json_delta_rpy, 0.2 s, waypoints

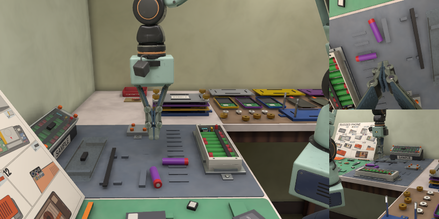R 393 278 906, -1 -1 -100, 72 69 -1, 0. Base. Camera -9 705 1146, 62 -72 -30, -76 -65 0

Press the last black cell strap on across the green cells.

{"arm": {"position": {"x": 30.3, "y": 44.1, "z": -3.4}, "rotation": {"roll": 0.7, "pitch": -0.3, "yaw": -2.2}}, "base": {"forward": 0.2, "left": -0.2, "turn_left": 0.0}}
